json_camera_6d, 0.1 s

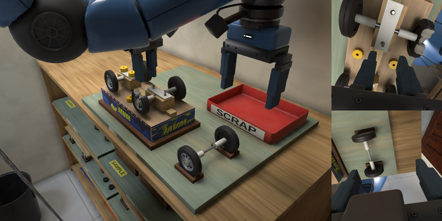R 158 -38 484, 3 85 52, 60 40 -69, 94. L -55 -100 700, 3 85 52, -71 38 -59, 35. Base. Camera 1248, -3 -86 -52
{"right": {"position": [0.158, -0.038, 0.484], "rotation": [0.798, -0.332, 0.503, 0.602, 0.401, -0.691], "gripper": 0.094}, "left": {"position": [-0.055, -0.100, 0.700], "rotation": [0.703, 0.349, -0.619, -0.710, 0.383, -0.591], "gripper": 0.035}, "base": [0.000, 0.000, 0.000]}

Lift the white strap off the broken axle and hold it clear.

{"right": {"position": [0.158, -0.038, 0.484], "rotation": [0.798, -0.331, 0.503, 0.602, 0.401, -0.691], "gripper": 0.094}, "left": {"position": [-0.034, -0.086, 0.701], "rotation": [0.605, 0.397, -0.691, -0.796, 0.334, -0.505], "gripper": 0.035}, "base": [0.000, 0.000, 0.000]}
